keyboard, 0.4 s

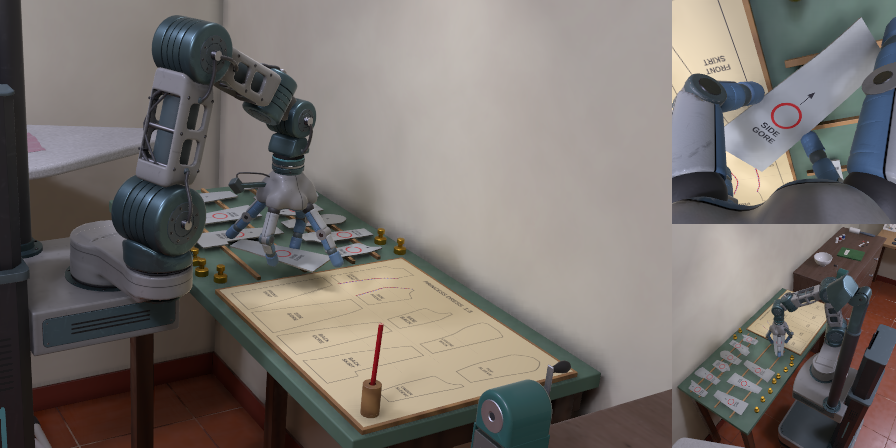R -51 720 1741, 0 100 0, 45 0 89, 63, tips 0 -40 157, 116 0 145, 0 42 158, -112 0 148. Base. Camera 770, 2 35 93, 100 -7 0

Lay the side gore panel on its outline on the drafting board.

> d9 s30 e24 x15
